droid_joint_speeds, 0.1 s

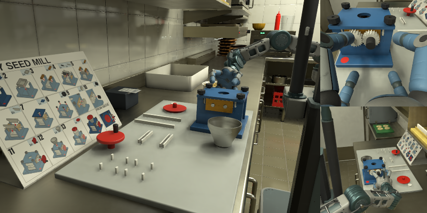R joints -4 -105 69 57 -63 1 102, -246 447 955, -96 3 -28, 22 70 -68, 96, tips 0 -58 158, 58 0 158, 0 57 158, -58 0 158. Torso joints 570. Base. Camera -1268 315 1199, 89 35 -30, 37 -93 1

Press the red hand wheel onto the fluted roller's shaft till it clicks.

[-0.27, 0.00, -0.59, 0.08, 0.67, 1.06, 0.39, 0.39, 0.000, 0.000, 0.000, 0.000, 0.000, 0.000, 0.000, 0.000, 0.000, 0.000, 0.000, 0.000, 0.000, 0.000, 0.000, 0.00]
